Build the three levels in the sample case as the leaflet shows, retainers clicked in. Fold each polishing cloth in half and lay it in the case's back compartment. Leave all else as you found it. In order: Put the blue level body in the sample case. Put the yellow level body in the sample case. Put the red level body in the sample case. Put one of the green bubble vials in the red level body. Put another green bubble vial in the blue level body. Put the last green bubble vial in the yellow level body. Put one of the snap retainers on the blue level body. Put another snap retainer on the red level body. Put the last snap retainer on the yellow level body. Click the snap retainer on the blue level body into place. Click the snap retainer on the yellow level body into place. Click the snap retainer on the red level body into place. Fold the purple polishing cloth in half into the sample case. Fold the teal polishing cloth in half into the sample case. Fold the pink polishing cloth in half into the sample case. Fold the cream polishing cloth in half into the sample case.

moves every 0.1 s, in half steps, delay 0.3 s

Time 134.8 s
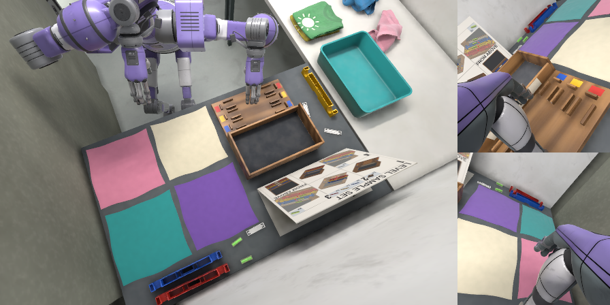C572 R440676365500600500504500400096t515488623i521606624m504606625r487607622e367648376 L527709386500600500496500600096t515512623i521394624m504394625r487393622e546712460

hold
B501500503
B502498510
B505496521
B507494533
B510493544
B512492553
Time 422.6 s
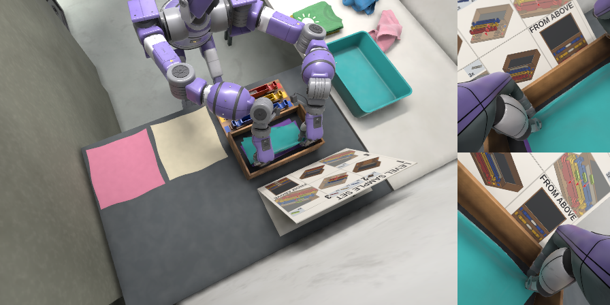C572 R536721315477597489541500409000t513537624i517552625m507544567r490542559e467679372 L581723338486599495471500596000t516457622i516441624m507457567r490458560e591693436

Rt500498500 Lt500504500i500498500
Ri500500501m500500502 Lm500500502
Ri500499500m500500502 Lt500499500i500501500m500500502
Lm499500502
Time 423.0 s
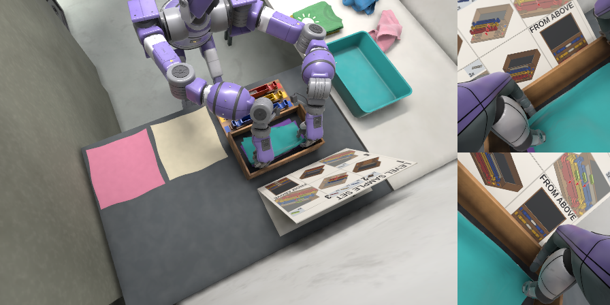C572 R536721315477597489541500409010t515529624i515565626m507544573r490540566e467679372 L581723338486599495471500596012t515473624i515434625m507457572r490460566e591693436

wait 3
R500494500 L500492500
R500484500 L500484500
R500474500 L500474500
R501468498 L500468500e498478495
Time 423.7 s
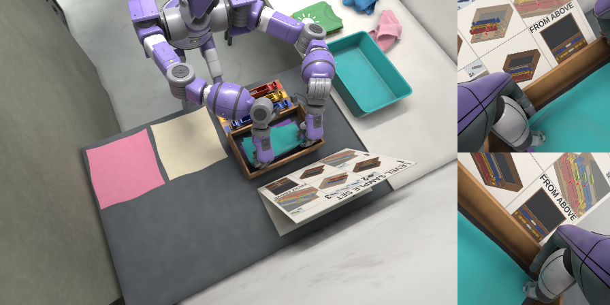C572 R536720315477597489541500409009t515530624i515564626m507544574r490540566e467679372 L581723338486599496471500596011t515472624i515434626m506457574r490460566e591693436

R500462500 L500462500
R501460503 L500458500
R498458506498500499500 L498458506498502499500
R496460509496500498500 L496460509496502498500
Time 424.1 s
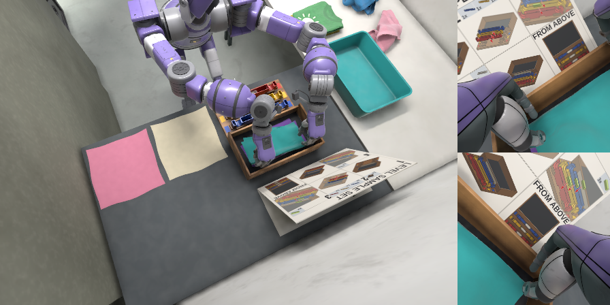C572 R536714315477597489541500409009t515530624i515564626m507544574r490540566e469676373 L581716338486599495471501596011t515472624i515434626m506457574r490460566e590690435

R494464508494500498500 L496466509496500498500
R496472509 L495472507496500498500
R498486506 L498486504
hold
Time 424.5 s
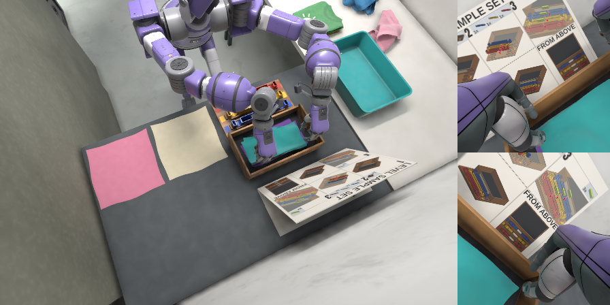C572 R535706316478597487541497409009t515530624i515564626m507544574r490540566e467672374 L580708339487599494472503596011t515472624i515434626m506457574r490460566e590687435

hold
hold
hold
hold
R501506498500498496500t500498500i500501499
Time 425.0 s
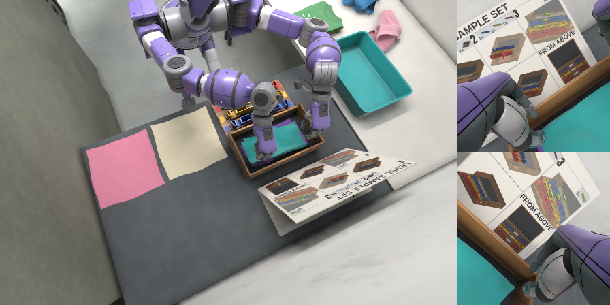C572 R535704317478597487541497409009t515530624i515564626m507544574r490540566e466671374 L580706339487599493472504596011t515472624i515434626m506457574r490460566e591687436

R500512496501494492500
R499520493504490485500i500501500
R499526493506488481500e450512474
R499534493506486476500e441522470
R499538493507486475500
R499540493506488476500
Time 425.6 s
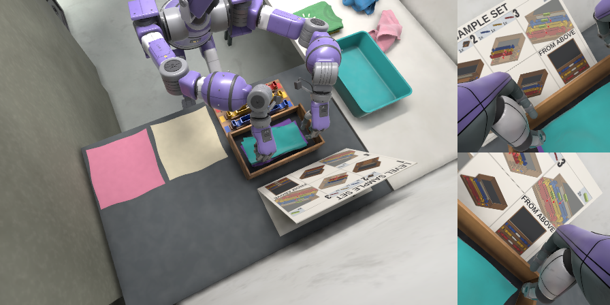C572 R535707316486598487545495411011t515528624i515565625m507544574r490540566e460673369 L580706339487599493472504596011t515472624i515434626m506457574r490460566e591687436

R499536493503490482500
R501528498
R500522500
R500514500
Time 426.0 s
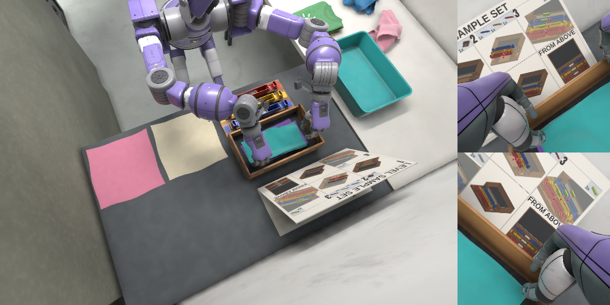C572 R536714315503599490552490415012t515528624i515565625m507544574r490540566e450680364 L580706339487599493472504596011t515472624i515434626m506457574r490460566e591687436

hold
hold
hold
R500502500
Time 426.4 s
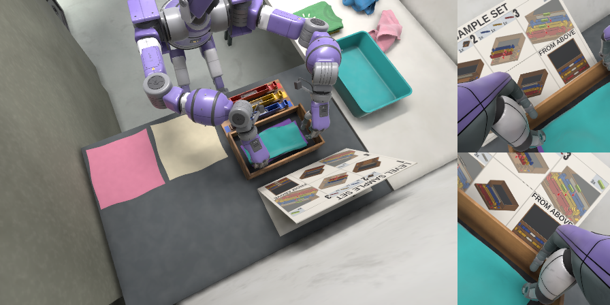C572 R536718315506599491553489416012t515528624i515565625m507544574r490540566e449682364 L580706339487599493472504596011t515472624i515434626m506457574r490460566e591687436

R500506500
R500512500
R500514500
R500518500
R502518501
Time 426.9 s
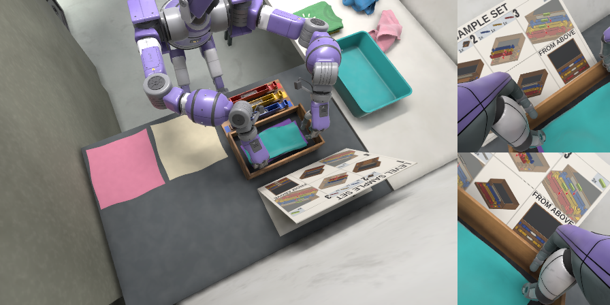C572 R536720315505599491553489416012t515528624i515565625m507544574r490540566e449682364 L580706339487599493472504596011t515472624i515434626m506457574r490460566e591687436

hold
R500504500
hold
hold
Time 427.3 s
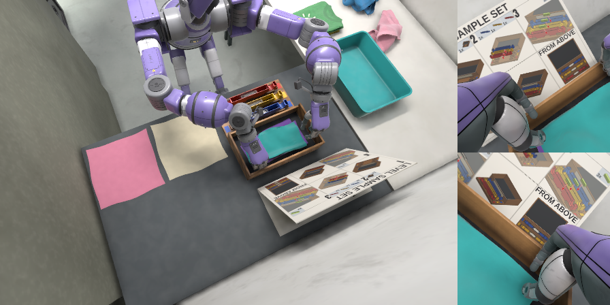C572 R536723315505599491553489416012t515528624i515565625m507544574r490540566e449684363 L580706339487599493472504596011t515472624i515434626m506457574r490460566e591687436

R501502498
R501504498
hold
R500504500m499500501 L500500500
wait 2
Rt500504500i500495500
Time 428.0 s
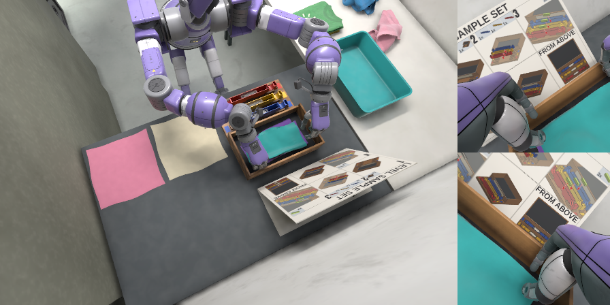C572 R536723314506599490553489416011t515528624i515565625m506544574r490540566e448684363 L580706339487599493472504596011t515472624i515434626m506457574r490460566e591687436

hold
Rt500504500i500495500
Rt500504500i500494500
hold
Rt500504500i501494500
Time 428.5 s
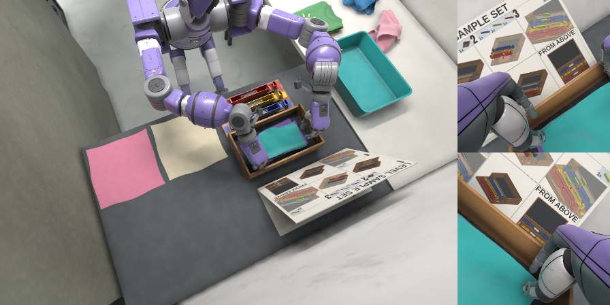C572 R536723314506599490553489416005t515532624i516560626m506543574r490540566e448684363 L580706339487599493472504596011t515472624i515434626m506457574r490460566e591687436

Rt500504500i501494499
Rt500504500i501494499
Rt500504500i501495499
Rt500504500
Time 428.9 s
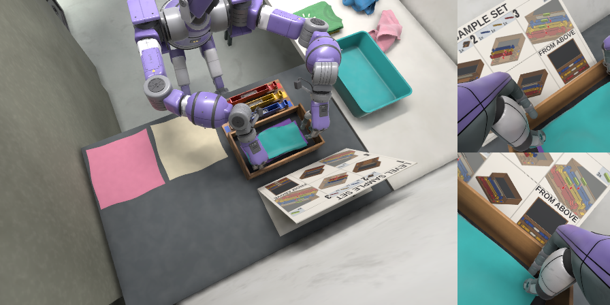C572 R536723314506599490553489416000t515535624i516555626m506543574r490540566e448684363 L580706339487599493472504596011t515472624i515434626m506457574r490460566e591687436

Rt500505500i500496499
Rt500506500
Rt500507500i501495499
Rt500508499i501494498
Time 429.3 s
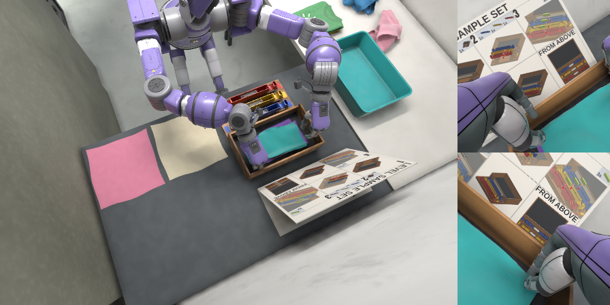C572 R536723314506599490553489416000t515537625i517552626m506543574r490540566e448684363 L580706339487599493472504596011t515472624i515434626m506457574r490460566e591687436

Rt501514495i502487495m500500499r500500499
Rt503525489i504476489m500500497r500500497
Rt504534484i506469484
Rm500500497r500500497
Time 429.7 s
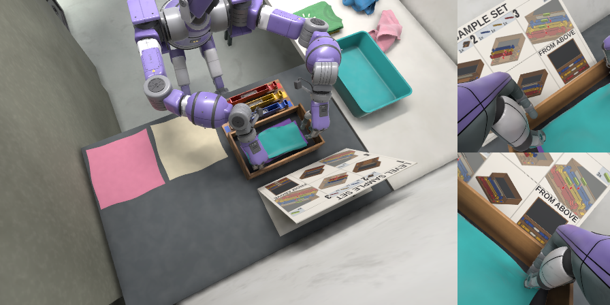C572 R536723314506599490553489416000t515538626i517553626m506543574r490540566e448684363 L580706339487599493472504596011t515472624i515434626m506457574r490460566e591687436

Rm501500497r500500497
Rm501500497
Rm500500497r500500497
Rm500500497r500501497
Rm500500497
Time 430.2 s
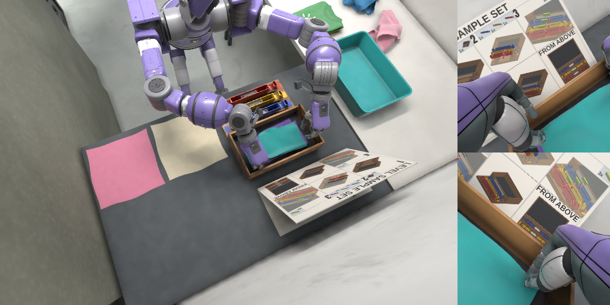C572 R536723314506599491553489416000t515539626i517552626m506543570r490540561e449684363 L580706339487599493472504596011t515472624i515434626m506457574r490460566e591687436

Rm500500497r500501498
Rm500500497r500501498
Rm500501498
Rm500501498r500501499
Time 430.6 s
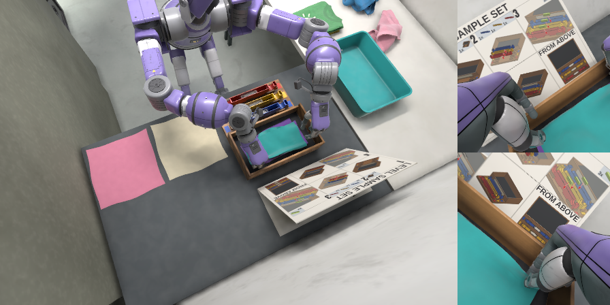C572 R536723314505599491553489416000t515539626i517552626m507543566r490541558e449684363 L580706339487599493472504596011t515472624i515434626m506457574r490460566e591687436

R500498500m500501499r500501499
R499496502m500501499
R501492503
R500488504
R500484504
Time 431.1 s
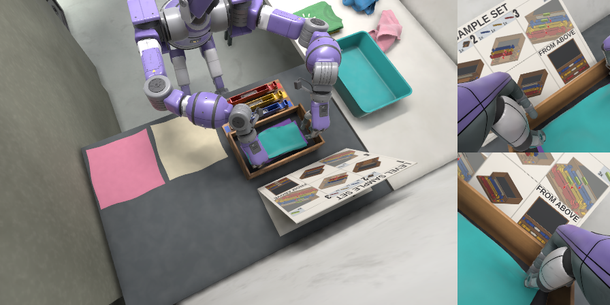C572 R536723314505599491553489416000t515539626i517552626m506545563r490543556e449684363 L580706339487599493472504596011t515472624i515434626m506457574r490460566e591687436

R498484506
R498482506
R498482506
R498484504
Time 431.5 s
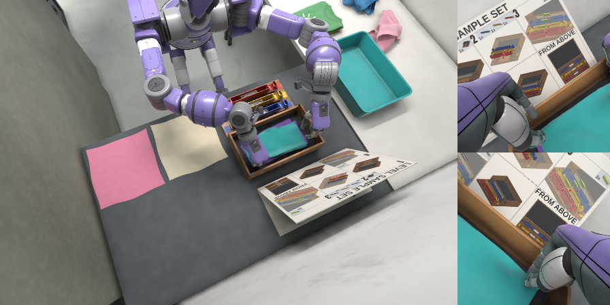C572 R536720315506599491553489416000t515539626i517552626m506545563r490543556e448683363 L580706339487599493472504596011t515472624i515434626m506457574r490460566e591687436

hold
hold
hold
R501496503
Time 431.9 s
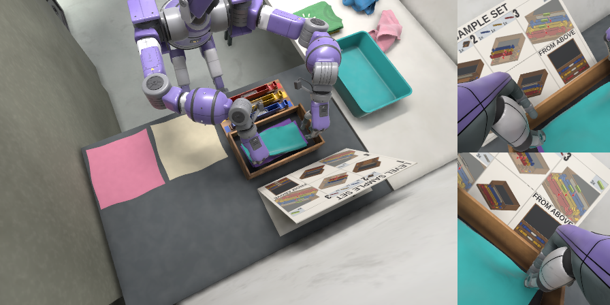C572 R536717316506599491553489416000t515539626i517552626m506545563r490543556e448681364 L580706339487599493472504596011t515472624i515434626m506457574r490460566e591687436

R499492506
R498486510e493486501
R495484511
R495480511
R494478513
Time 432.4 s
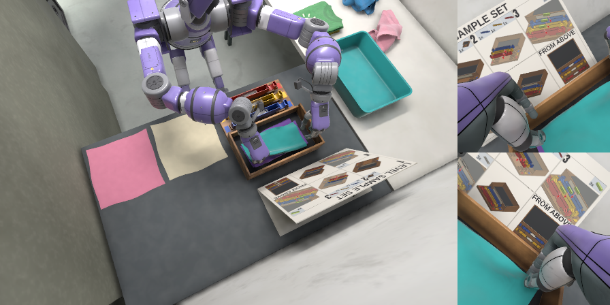C572 R536716317506599491553489416000t515539626i517552626m506545563r490543556e448681364 L580706339487599493472504596011t515472624i515434626m506457574r490460566e591687436

R494476513
R495480511
R497488507
hold
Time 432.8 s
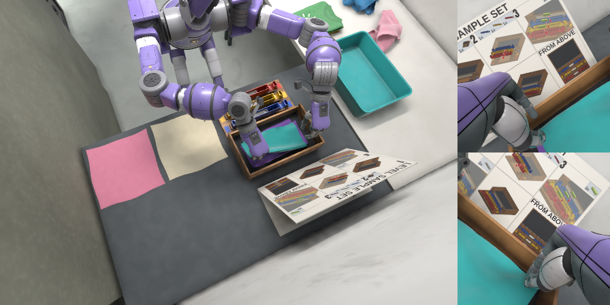C572 R534712320506599491553489416000t515539626i517552626m506545563r490543556e446678364 L580706339487599493472504596011t515472624i515434626m506457574r490460566e591686436

hold
hold
hold
L499498508
